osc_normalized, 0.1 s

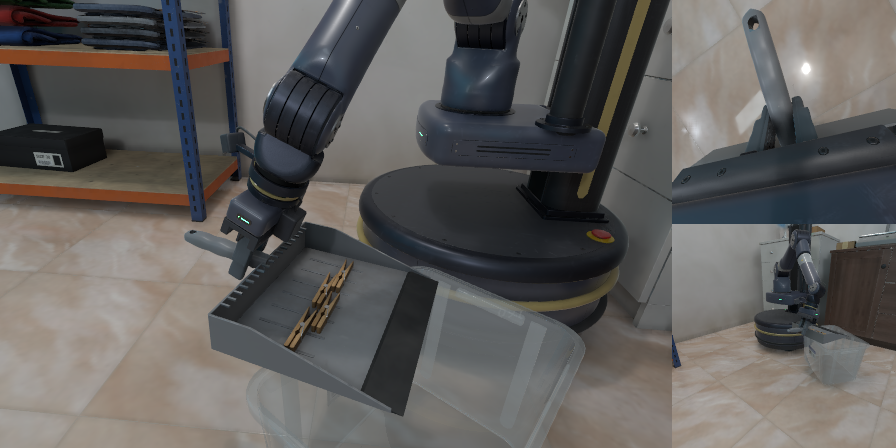R 436 451 320, 38 -11 -92, -27 -96 1, 22. Camera 284 902 608, 6 -90 -44, -100 -9 3

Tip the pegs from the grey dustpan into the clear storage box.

[-0.026, 0.001, 0.049, -0.021, -0.085, 0.001, 1.00]
